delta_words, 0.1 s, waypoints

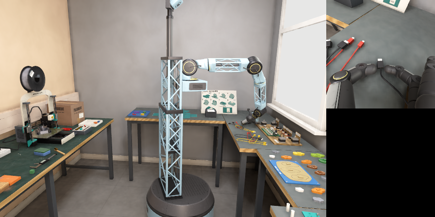R 835 625 2156, -12 63 76, 96 -12 26, 17, tips 0 -21 157, 30 123 159, 0 19 160, -30 126 156. Base. Camera 635, 0 21 98, 100 0 0

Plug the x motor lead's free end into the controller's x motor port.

R down 2 tipaway 0 close 9t500504500i500502498m500495500r500498502 B501500500
